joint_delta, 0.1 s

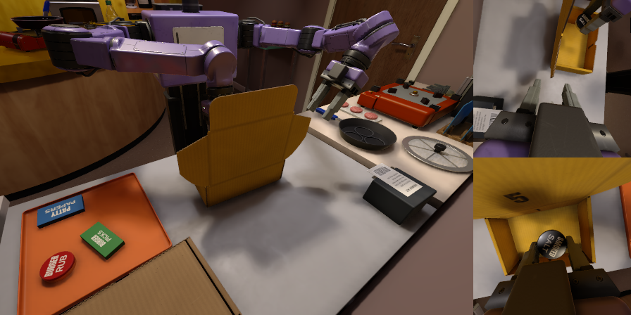R joints 97 35 84 101 -69 -97 97, 542 -98 132, 25 0 -97, -2 -100 0, 56. L joints 91 31 103 58 -34 -108 -25, 633 141 223, -3 -51 -86, -100 0 3, 45. Torso joints 708. Base. Camera 981 -323 467, -68 40 -62, 49 87 4

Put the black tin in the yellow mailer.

R481380501373484518488496 L500500500500501499501500
